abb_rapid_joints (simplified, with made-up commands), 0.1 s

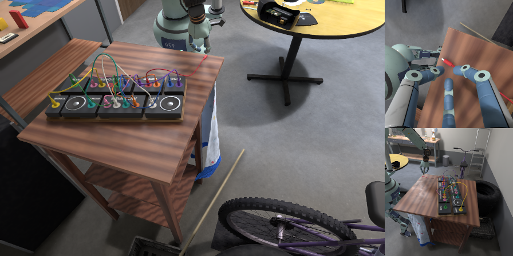R joints -31 16 115 8 52 39, 283 235 934, -27 6 -96, 93 -23 -28, 21, tips 0 -18 147, 16 9 147, -16 9 147. Torso joints 244. Base. Camera 1146 456 1478, -60 -21 -77, -27 96 -5
MoveAbsJ [-31.0,16.1,115.3,8.1,52.4,39.2], v10, fine, tool0;
g_MoveTo 20.6;
Set_thumb [0.0,-18.4,146.8];
Set_index [15.8,8.9,146.5];
Set_middle [-15.9,9.2,146.8];
Set_torso [244.0];
Set_base [0.0,0.0,0.0];

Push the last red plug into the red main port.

MoveAbsJ [-30.5,18.1,115.2,7.9,50.6,38.5], v150, fine, tool0;
g_MoveTo 20.9;
Set_thumb [0.0,-18.8,146.9];
Set_index [16.1,8.8,146.3];
Set_middle [-15.6,9.6,146.8];
Set_base [-0.1,-0.1,0.0];
